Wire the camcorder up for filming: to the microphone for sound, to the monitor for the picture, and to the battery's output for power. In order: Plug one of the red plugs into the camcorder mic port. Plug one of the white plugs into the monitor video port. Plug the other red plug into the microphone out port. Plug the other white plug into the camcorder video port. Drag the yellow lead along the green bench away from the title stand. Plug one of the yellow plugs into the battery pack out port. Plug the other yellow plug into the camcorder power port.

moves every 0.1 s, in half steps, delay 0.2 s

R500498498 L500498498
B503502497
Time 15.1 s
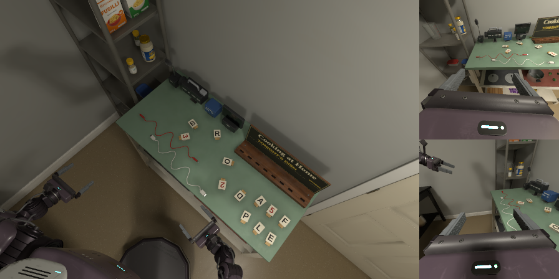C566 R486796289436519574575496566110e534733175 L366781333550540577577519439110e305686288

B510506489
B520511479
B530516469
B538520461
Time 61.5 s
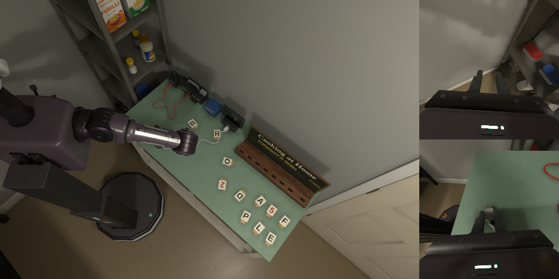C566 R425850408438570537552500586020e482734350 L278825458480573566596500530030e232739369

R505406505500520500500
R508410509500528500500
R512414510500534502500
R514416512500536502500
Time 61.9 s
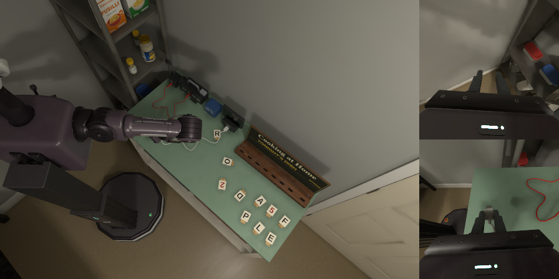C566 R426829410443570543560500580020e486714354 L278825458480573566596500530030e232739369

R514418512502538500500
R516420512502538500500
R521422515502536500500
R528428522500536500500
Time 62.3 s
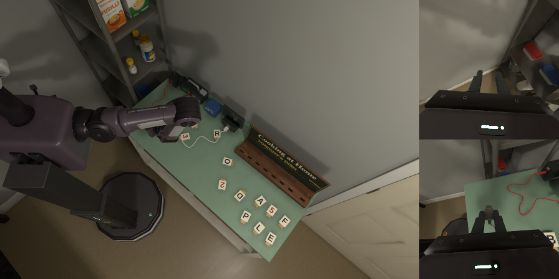C566 R429811412457570557580500560020e485695361 L278825458480573566596500530030e232739369

R535436527500536502500
R544446535502536500500
R553454540502536500500
R560464545500536500500
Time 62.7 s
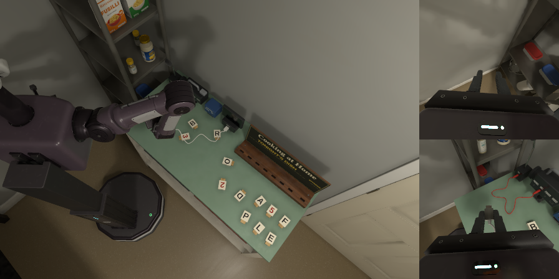C566 R436796418473570566593501537020e480679365 L278825458480573566596500530030e232739369

R562476547500536500500
R564490546500536500500
R564502546500536500500e506510499
R562514547500536500500e514528500
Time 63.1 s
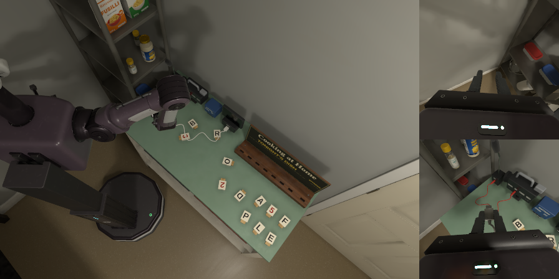C566 R449790428492570571599501510020e476671364 L278825458480573566596500530030e232739369

R562526543500536498500e522548496
R559538539500536498500e529568493
R552550534500536500500
R543562528500536500500
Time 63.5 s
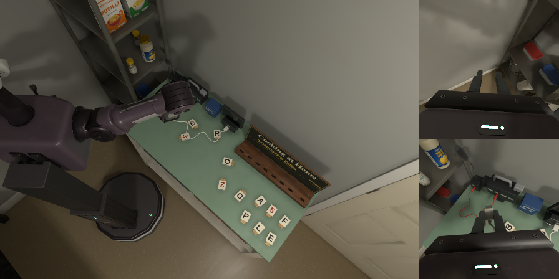C566 R461793438510570571599500486020e479676363 L278825458480573566596500530030e232739369

R538572520500536500500
R533578517502536500500
R531582515500536500500
R531582515500536500500
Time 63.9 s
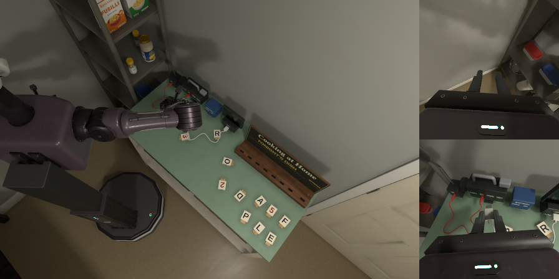C566 R473809446531570564590501456020e486699359 L278825458480573566596500530030e232739369

R529576520500532500500
R526562522500520498500
R523544527
R525534530500502500500
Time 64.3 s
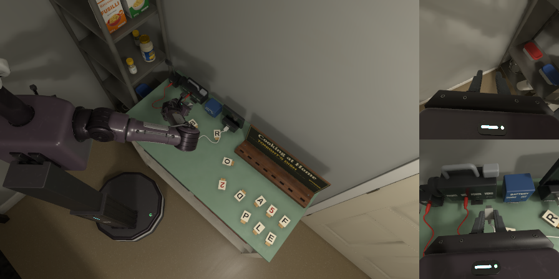C566 R480827450546570554576500435020e483731353 L278825458480573566596500530030e232739369

R527528528
R517514516
R505502503
hold
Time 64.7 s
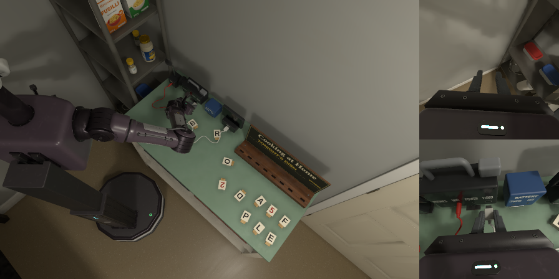C566 R485834456547570553575500434020e478742356 L278825458480573566596500530030e232739369

hold
R498498498
R500498500
R505498505
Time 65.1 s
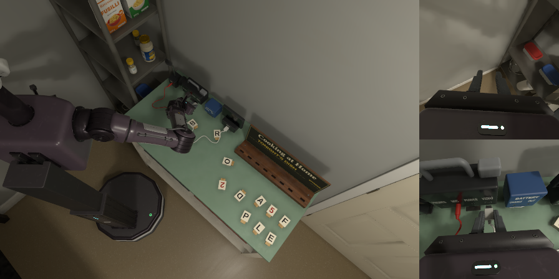C566 R485835457547570553575500434020e478742356 L278825458480573566596500530030e232739369

R512496510
R514496514
R513498516
R515498518
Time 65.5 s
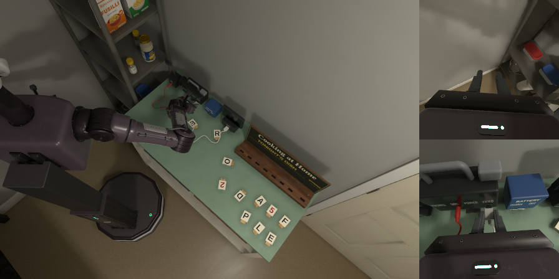C566 R487834458547570553575500434020e477743357 L278825458480573566596500530030e232739369

R522498521
R522498521
R517498516504500499500
hold
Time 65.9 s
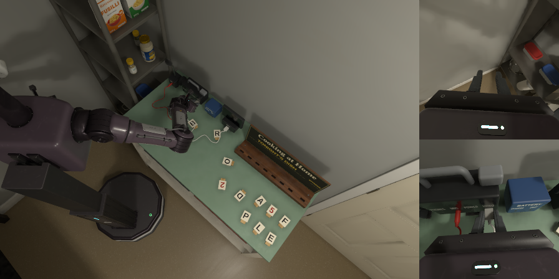C566 R488834460547571553575499434020e476744358 L277825458480572566596499530030e232739369

R517498516
hold
R519498519
hold
R509498509
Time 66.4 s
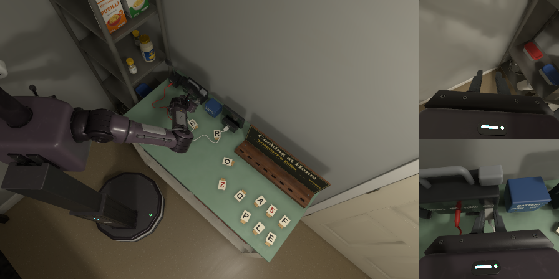C566 R488834460547571553575500434020e476745358 L277825458480572566596499530030e232739369

R500498498
R497498496
R497498496
hold
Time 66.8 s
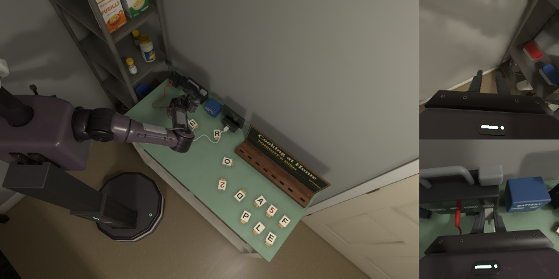C566 R488834460547570553575500434020e477744358 L278825459480573566596500530030e232739369

hold
hold
hold
R497496496
R497496494
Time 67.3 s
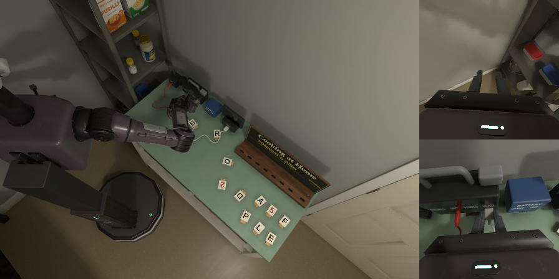C566 R488834460547570554575500434020e477744358 L278825458480573566596500530030e232739369

hold
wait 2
R497496496500500500510
hold
hold
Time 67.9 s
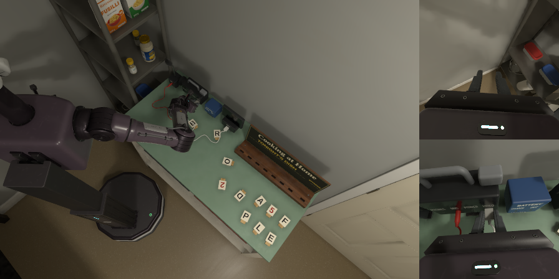C566 R488834460547570554575501434020e477743357 L278825458480573566596500530030e232739369

hold
R499498496
hold
R497494494
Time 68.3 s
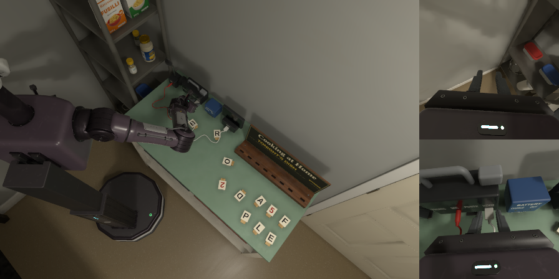C566 R488834460547570554575501434030e477743357 L278825458480573566596500530030e232739369

R483472481
R467450461
R458440450
R455438448
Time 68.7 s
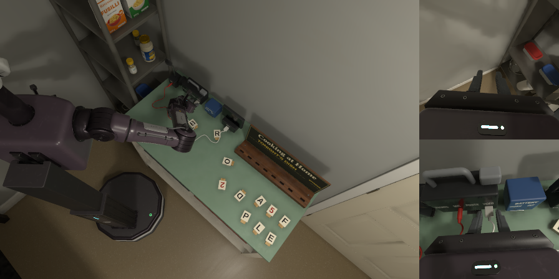C566 R486830457547570554575501434030e478741356 L278825459480573566596500530030e232739369

R453436447
R450436443
R448436440
R450440443
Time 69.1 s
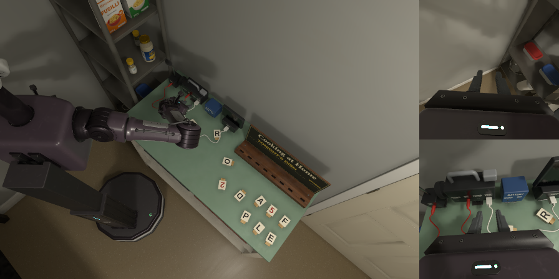C566 R476817445547570554575501434030e484725354 L278825458480573566596500530030e232739369

R470462462
hold
hold
hold
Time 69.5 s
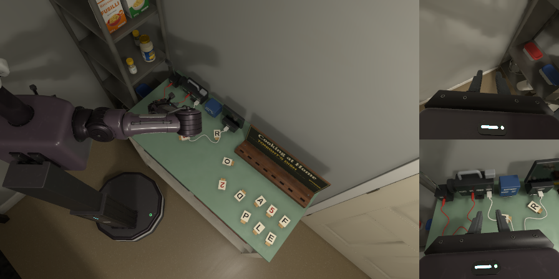C566 R467807436547570554575501434030e486707358 L278825458480573566596499530030e232739369

hold
hold
R500498498
R500498500
hold
